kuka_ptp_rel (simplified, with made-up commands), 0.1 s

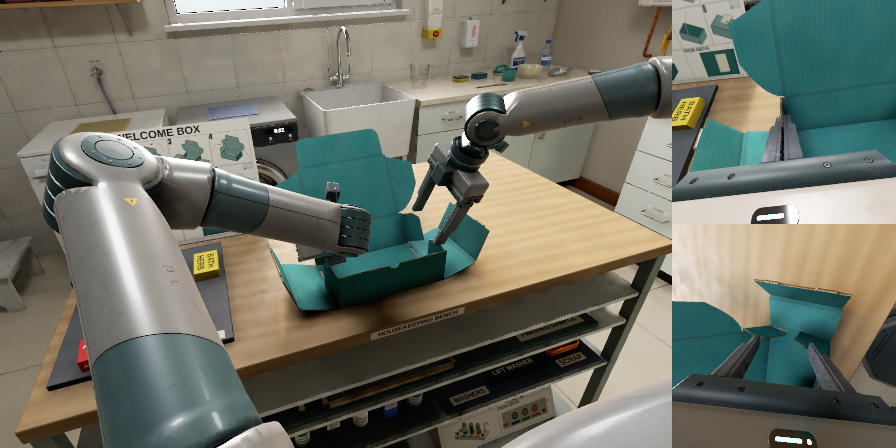R joints 122 34 -119 102 -78 58 -33, 678 -145 99, 32 17 -93, -94 -8 -34, 89. L joints 113 22 -122 113 -133 71 -68, 726 102 48, 77 8 -63, 10 -100 -1, 2. Torso joints 569. Base. Camera 17 220 539, 84 -20 -51, -26 -97 -5

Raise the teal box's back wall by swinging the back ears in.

R: PTP_REL {A1 -0.94, A2 -0.75, A3 0.67, A4 -2.86, A5 2.70, A6 2.17, A7 -2.40}
R: GRIP(105.8)
L: PTP_REL {A1 -0.13, A2 -0.16, A3 -0.17, A4 0.30, A5 -0.70, A6 0.52, A7 0.57}
L: GRIP(0.1)
